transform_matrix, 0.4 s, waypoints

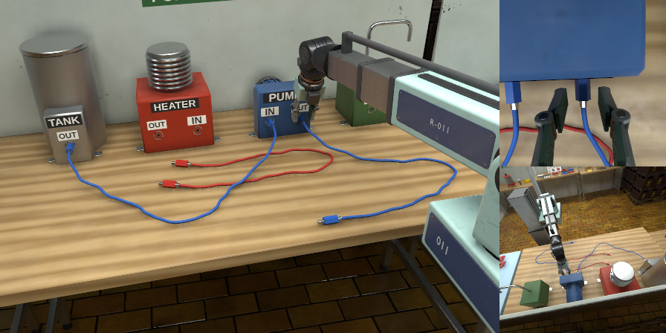R 179 -737 79, 1 -38 -92, -100 -1 0, 36. Base. Camera 564 455 684, -16 -83 -53, -98 20 -2
matrix: 0.010 -1.000 0.008 0.179 -0.925 -0.012 -0.381 -0.737 0.381 -0.004 -0.925 0.079; gripper: 0.036
base: 0.000 0.000 0.000

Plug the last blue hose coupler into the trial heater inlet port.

matrix: 0.010 -1.000 0.008 0.177 -0.925 -0.012 -0.380 -0.653 0.380 -0.004 -0.925 0.185; gripper: 0.037
